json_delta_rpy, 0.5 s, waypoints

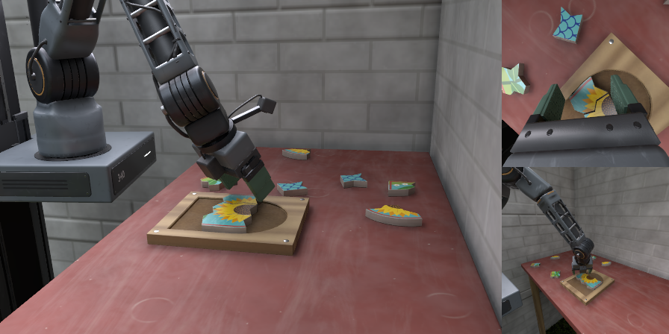R 461 -191 912, 38 37 -85, 71 -71 1, 76. Camera 563 -967 1176, -12 95 -29, 99 11 -3

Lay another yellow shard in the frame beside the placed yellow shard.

{"arm": {"position": {"x": 20.1, "y": 64.7, "z": 19.7}, "rotation": {"roll": -0.9, "pitch": -1.7, "yaw": -13.0}, "grip": 0.77}}
